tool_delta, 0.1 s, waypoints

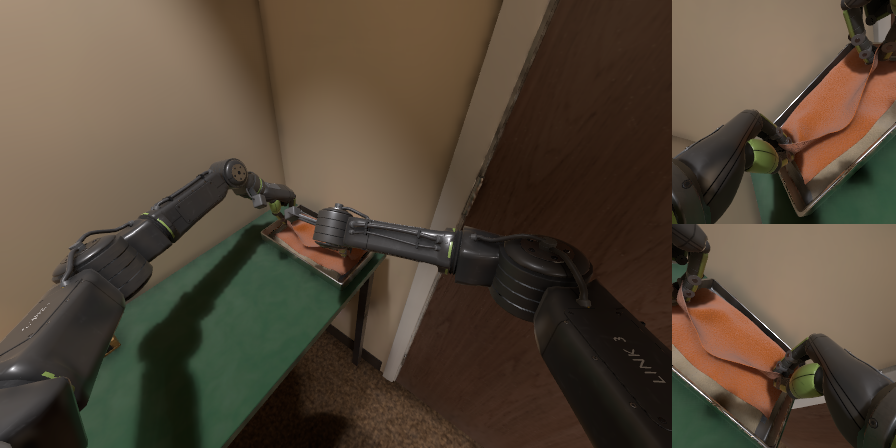R 26 510 464, -2 100 10, 44 -8 90, 0, tips 15 38 126, 25 50 125, 8 50 127, -10 43 56, -22 42 51. L -143 515 586, 4 100 4, -78 6 -62, 0, tips 16 -42 124, 24 -51 126, 6 -45 124, -10 -43 56, -22 -42 50. Base. Head 10 42. Camera 565, 0 67 74, 100 0 0

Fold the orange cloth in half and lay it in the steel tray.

R500501501500499500500t501517494i498494498m498490495r500500500l501499500 L500500501501499500500t499488496i498507497m499503498r500500500l500500500 B500500500 E501500
